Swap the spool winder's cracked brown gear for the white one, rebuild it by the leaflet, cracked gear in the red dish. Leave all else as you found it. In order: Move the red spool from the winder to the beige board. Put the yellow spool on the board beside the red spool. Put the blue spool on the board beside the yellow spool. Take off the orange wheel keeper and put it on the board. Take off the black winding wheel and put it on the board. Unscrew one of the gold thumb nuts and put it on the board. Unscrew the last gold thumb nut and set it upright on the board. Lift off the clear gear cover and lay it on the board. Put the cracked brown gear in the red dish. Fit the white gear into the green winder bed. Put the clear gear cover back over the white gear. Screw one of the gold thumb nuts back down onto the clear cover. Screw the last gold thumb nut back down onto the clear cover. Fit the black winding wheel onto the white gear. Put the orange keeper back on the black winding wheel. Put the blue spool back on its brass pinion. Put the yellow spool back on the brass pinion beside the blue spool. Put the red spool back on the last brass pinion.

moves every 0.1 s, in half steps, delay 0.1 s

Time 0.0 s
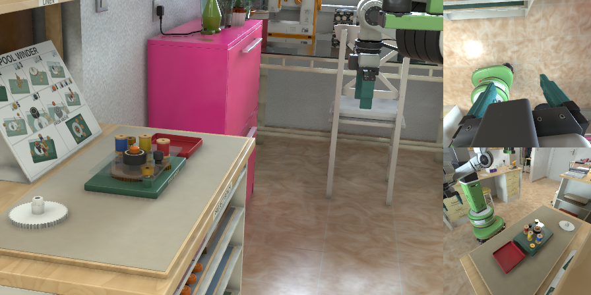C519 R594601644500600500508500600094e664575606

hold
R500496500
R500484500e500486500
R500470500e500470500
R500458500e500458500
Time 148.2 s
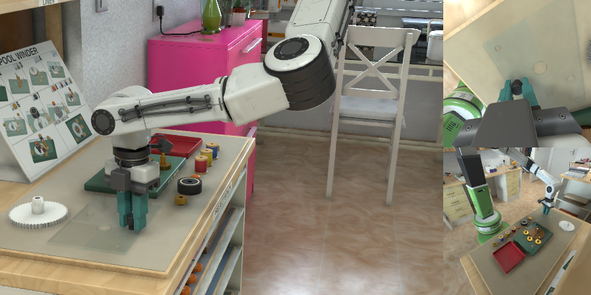C519 R462636524500600500412500547023e532551490

hold
R500500500
hold
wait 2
R500472500
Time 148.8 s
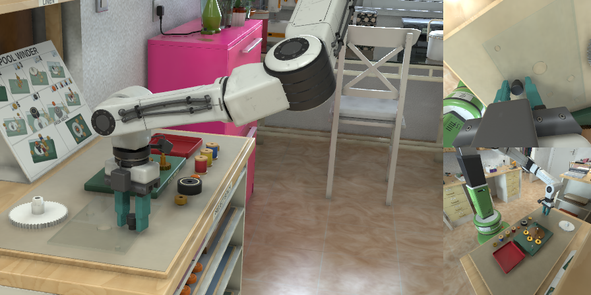C519 R462636524500600500412500548034e532551490

R500442504500502500495e499468484
R498422523500512500500e489458483
R494418547500526500500e472458490
R490434573500542500500e453468502
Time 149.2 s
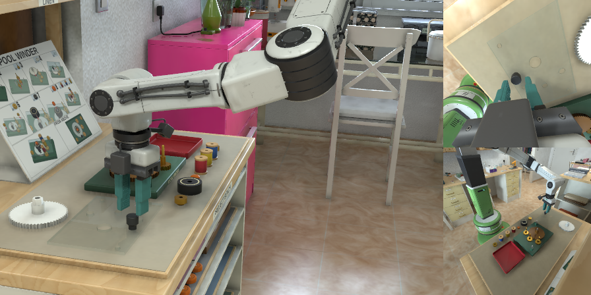C519 R461621529500600500417500556029e530543487

R488456596502554499500e435476514
R487476609502560499500e422486527
R488486610500560500500e419492536
R487492609500562500500e417494544
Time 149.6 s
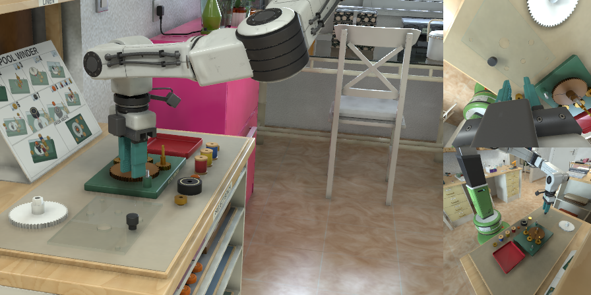C519 R458615551500600500447500585029e514540492

R486498611500562500500
R486502611500562500500
R488502610500562500500
R488502606500560500500e424498571
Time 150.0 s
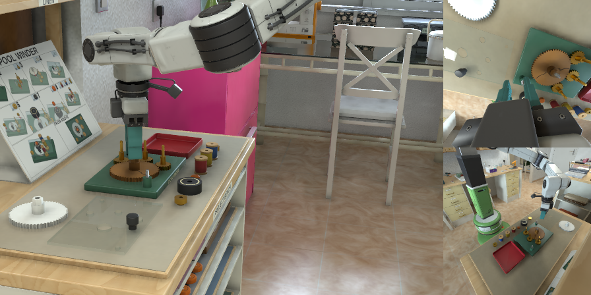C519 R456615572500600500486500599029e496540505

R489504598501554502500e435496569
R491506568503536501500e458498549
R495506537502520499500
R499504513500508500500
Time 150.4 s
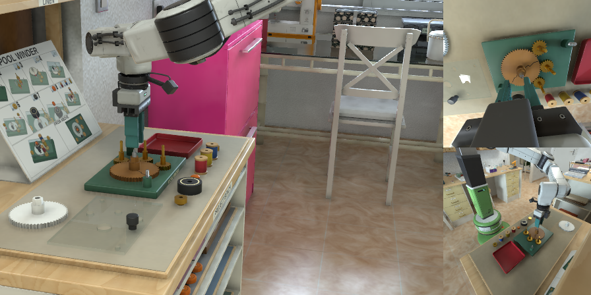C519 R454616590500600500520500598029e486539516

R500502504
hold
hold
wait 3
R500516500
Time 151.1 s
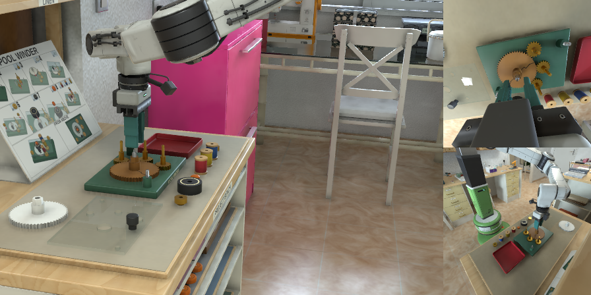C519 R454616591500600500521500598029e486540517

R500534500
R500542500
R500540500
R500526500
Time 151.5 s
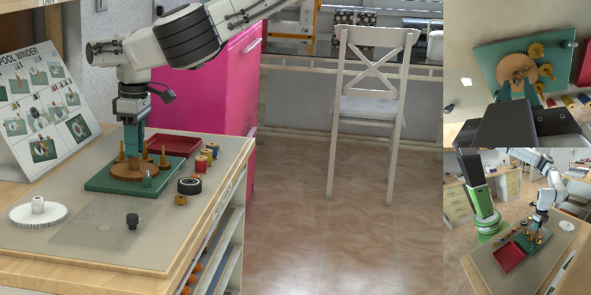C519 R454623591500600500521500598029e487544518

R500512500
R500504500
hold
hold
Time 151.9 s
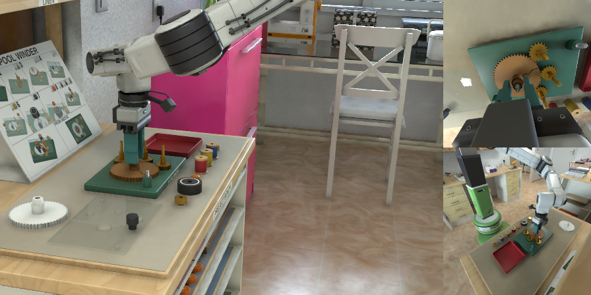C519 R453626591500600500521500598029e487545519

R501498502500502500471
hold
R500500500500500500500
hold
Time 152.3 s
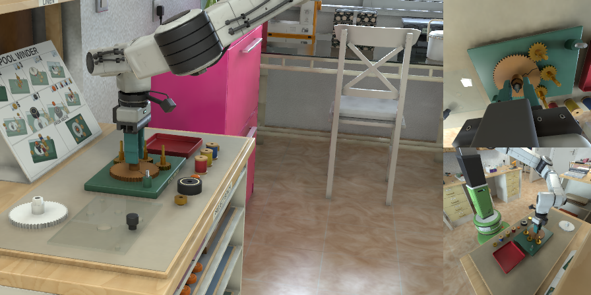C519 R454626591500600500522500598018e487545519

hold
hold
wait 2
R500472500
R500444500e492468488
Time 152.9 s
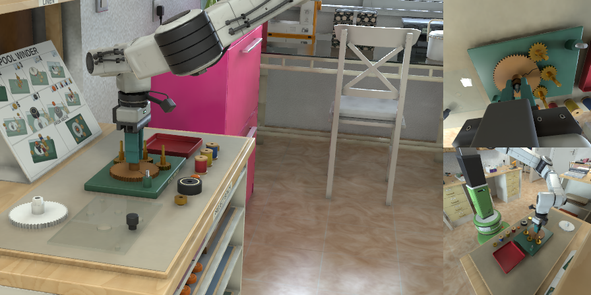C519 R454624591500600500521500598018e487544518

R500424500e490458485
R503422505e487460492
R511438538e476474518
R521460577e462490548
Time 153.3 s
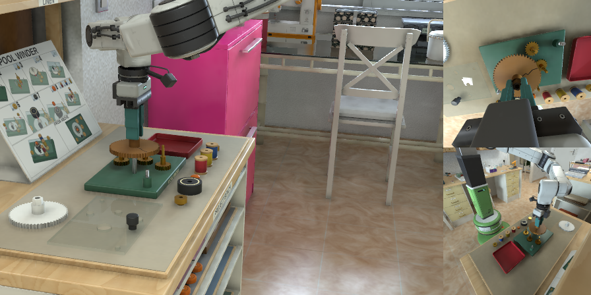C519 R454609594500600500521500598018e484537518

R527478597e456502572
R530488602e459508579
R530494605e461510587
R530500605e466512591
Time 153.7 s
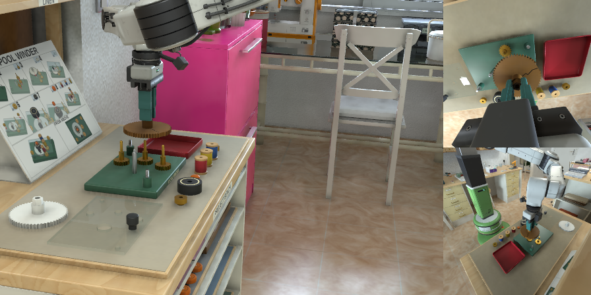C519 R461606618500600500521500598018e475538535

R530504605e473514594
R530510602e480516594
R528524599e487520594
R527540592e496526589
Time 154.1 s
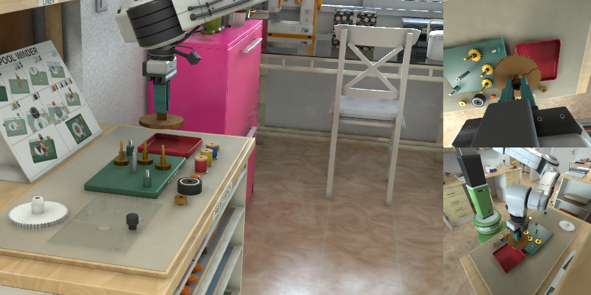C519 R467609637500600499521500598018e470541555

R521556572e505532573
R513564546e511534550
R507550522e510524522
R502526506
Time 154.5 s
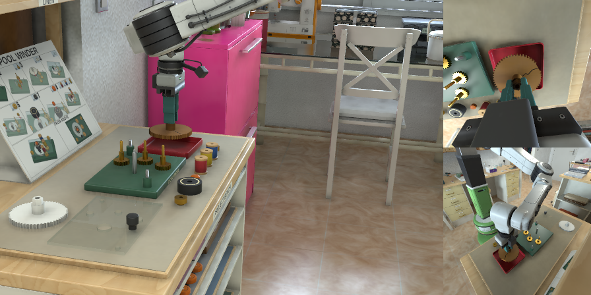C519 R470622649500600500521500598018e472547567

R500506500
hold
hold
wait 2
R500514500
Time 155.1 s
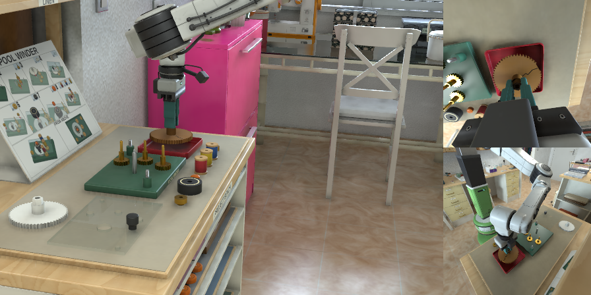C519 R470622649500600500521500598018e472548567

R500528500
R502532499
R500528500
R499520498
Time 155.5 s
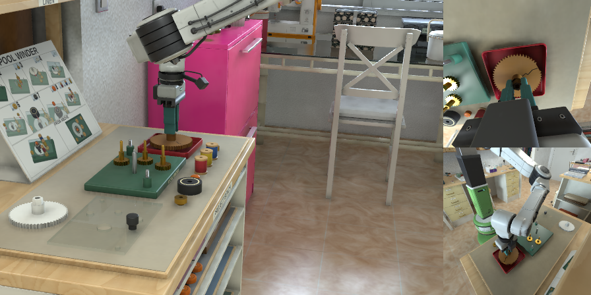C519 R470628649500600500522500598018e473551568

R500510500500500500512
R500502500
hold
hold
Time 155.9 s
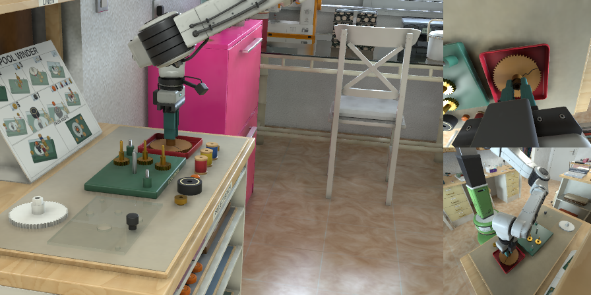C519 R470630648500600500521500598025e474552568

hold
hold
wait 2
R500484500
R500466496
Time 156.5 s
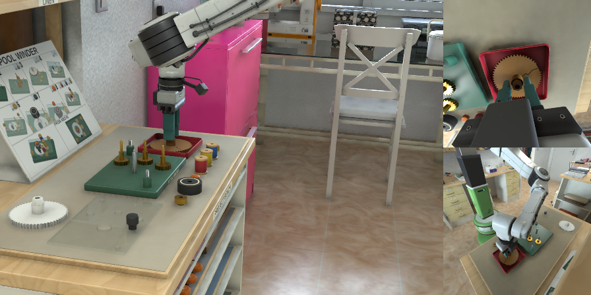C519 R470630648500600500521500598030e474552568

R487448473e487470468
R471440445e486462442
R459450422e493468423
R456470410e504478414
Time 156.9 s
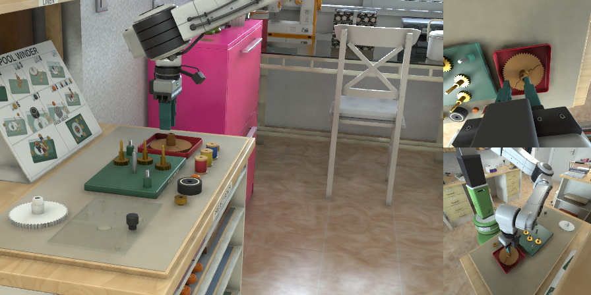C519 R465618638500600500521500598030e471545557

R451484403e512482411
R449490402e517482415
R449496402e520484420
R449498400e523486425
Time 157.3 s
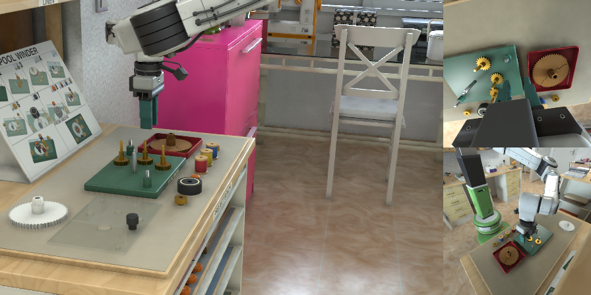C519 R455615620500600500521500598030e475541539

R449500400e525486429
R450500401e527486435
R449500402e527486442
R450498401e527488447
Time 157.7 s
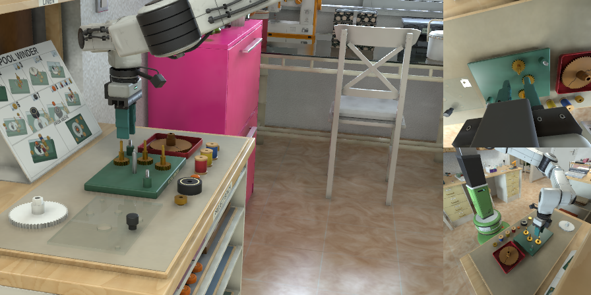C519 R443615596500600500522500598030e480538524

R450500401e526488452
R449500400e525490458
R447500401e522490464
R449500402e519492471
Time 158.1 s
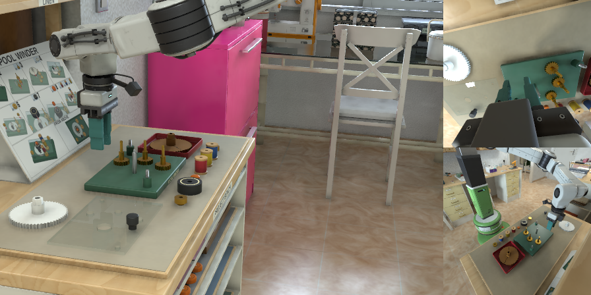C519 R433615577500600500522500598030e486536515

R449500402e518494476
R450504401e514494481
R450510401e510498489
R452516405e503504498
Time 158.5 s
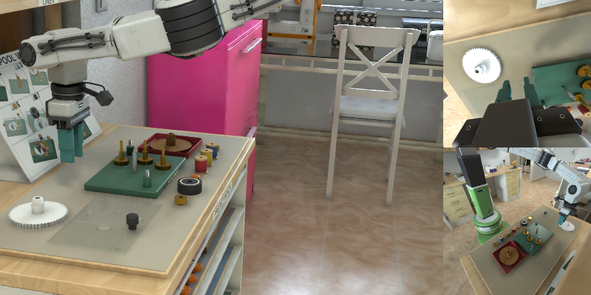C519 R422616555500600500521500598030e488535511

R455528412e498512508
R460538424e492516517
R474534453
R490524480
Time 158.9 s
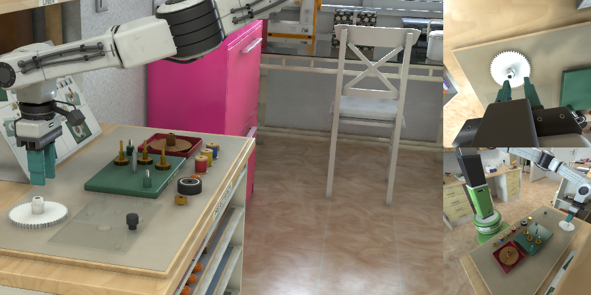C519 R412623537501600500522500598030e487538514

R499514498
R498506501
hold
hold
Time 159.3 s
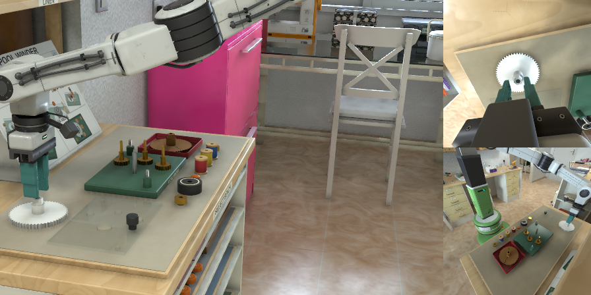C519 R412625536500600500521500598030e487539515

hold
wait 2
R503504501500522500500
R503510501501544502500
R503520501501552502500
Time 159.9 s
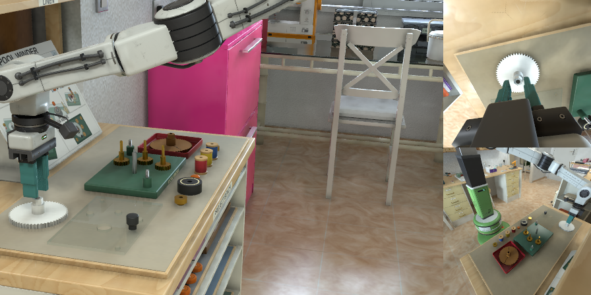C519 R412626537500600500537500593030e487540515

R501524502500546500500
R502520503499528498500
R501512502500510500471
hold
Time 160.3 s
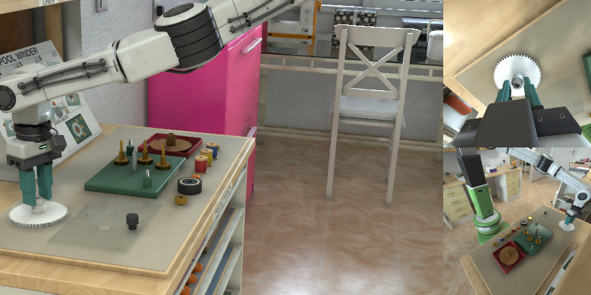C519 R413631537500600500557500582030e487543517

hold
hold
hold
hold
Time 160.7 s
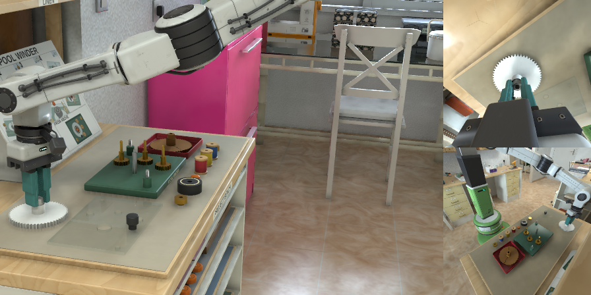C519 R413631537500600500556500583018e487543517

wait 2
R500492500
R501478502
R507448507500498500500e502468477
R514424517500496500500e505454468
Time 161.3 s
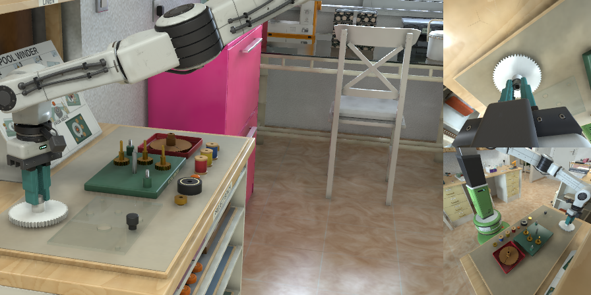C519 R413626538500600500556500583018e488540514

R527418535500492500500
R542428554501488497500
R552446569501484497500
R557464577500484500500e507484486
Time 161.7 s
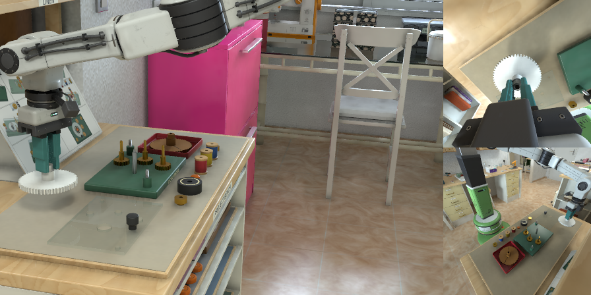C519 R420612546500600500550500587018e490532508

R562478581500482500500e505492492
R563488583502482499500e498500501
R563496583502482499500e494508509
R563498583501482497500e490510514
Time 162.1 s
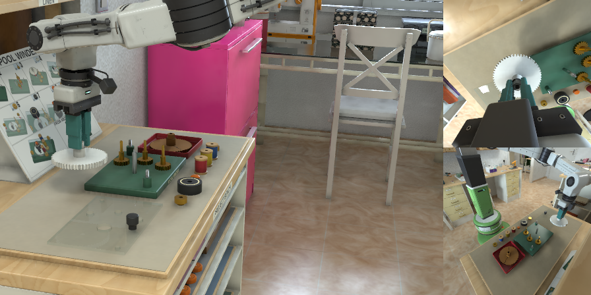C519 R433608563499600500538500592018e491532507

R564498585502482499500e485512521
R563502583500482500500e485514524
R561504580500482500500e482518528
R555506574500484500500e482520531
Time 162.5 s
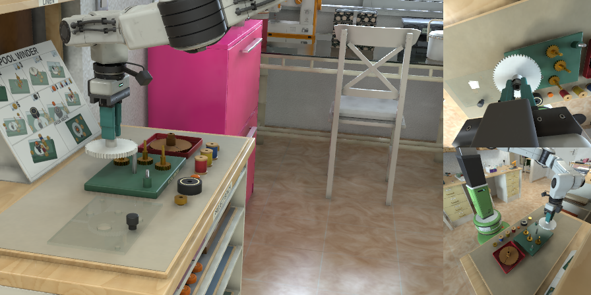C519 R448608583500600500524500597018e488534512

R538504552500488500500
R523504528
R510504512502498499500
hold
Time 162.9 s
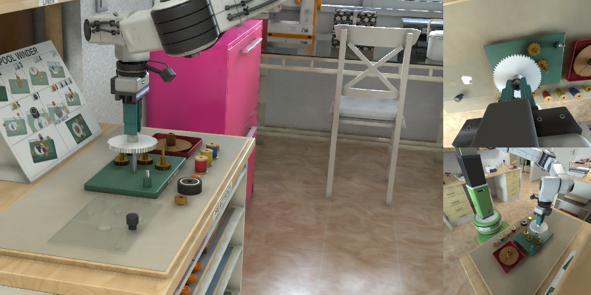C519 R454609590500600500518500598018e486537516

R500500500
hold
hold
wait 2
R500510500
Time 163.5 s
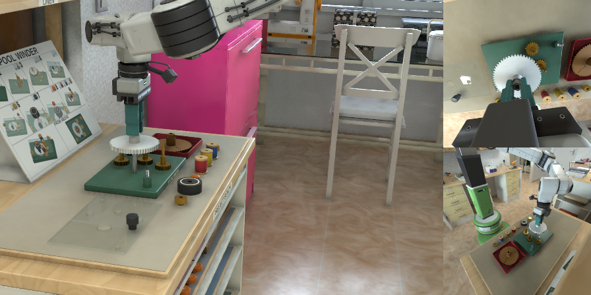C519 R454610591500600500518500598018e486537516

R500520500
R500522500
R500514500
R501506502
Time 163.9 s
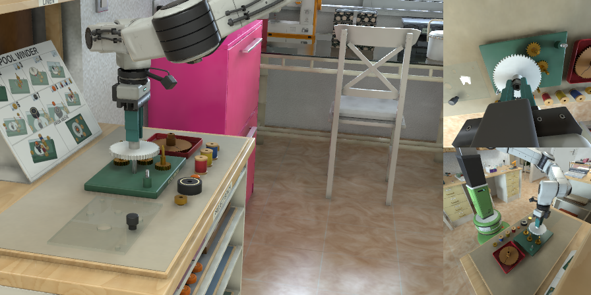C519 R454614591500600500518500598018e486540516

hold
hold
R500514500
R500528500
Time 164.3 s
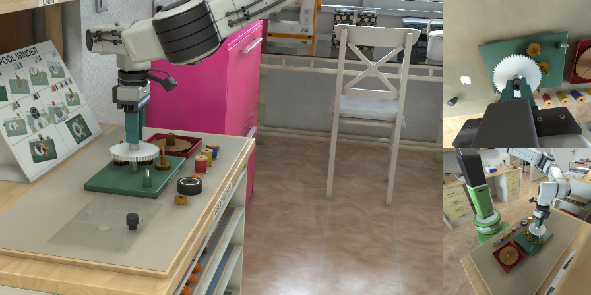C519 R454616591500600500518500598018e487541516

R500536500
R502536499e501514509
R502534499
R500532500
